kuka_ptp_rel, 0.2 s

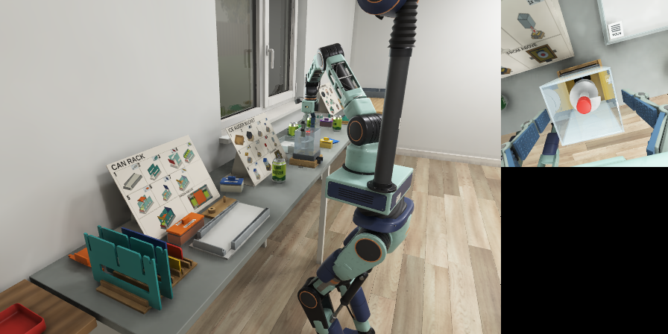R joints 30 44 -20 75 16 64 -61, 480 -392 168, 1 1 -100, 17 -99 -1, 138. Torso joints 361. Base. Camera -343 1124 620, 59 -73 -35, -78 -63 -2

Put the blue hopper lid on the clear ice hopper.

PTP_REL {A1 0.07, A2 -1.52, A3 -0.25, A4 -2.05, A5 -0.68, A6 3.46, A7 0.57}
